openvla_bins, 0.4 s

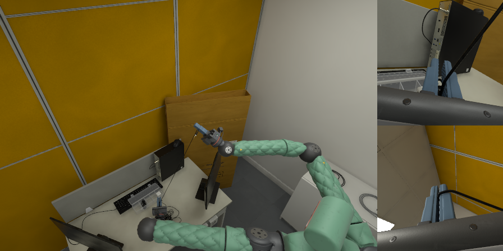R 42 1 1118, -78 -61 -16, -37 23 90, 2. L -236 590 1694, -13 -72 68, 99 -8 11, 8. Camera 1702, 1 -78 -63

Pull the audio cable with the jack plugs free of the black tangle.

129 123 123 128 127 129 0 128 128 128 128 128 128 20
